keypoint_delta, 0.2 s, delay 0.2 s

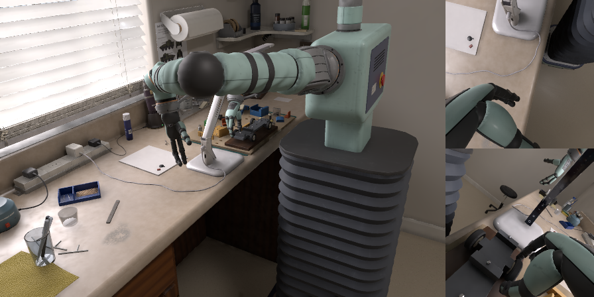R 29 567 1325, 13 98 -14, -55 -5 -84, 25, tips 13 14 105, 13 65 106, 6 37 54. L -115 441 908, 39 57 -72, 27 -82 -50, 81, tips 13 10 103, 18 -89 104, 3 -90 105. Base. Camera 612, -2 43 90, 100 4 0

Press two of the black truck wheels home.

R500488500503501503498500496t499500500i500501500m500500508 L500500500 B500500500
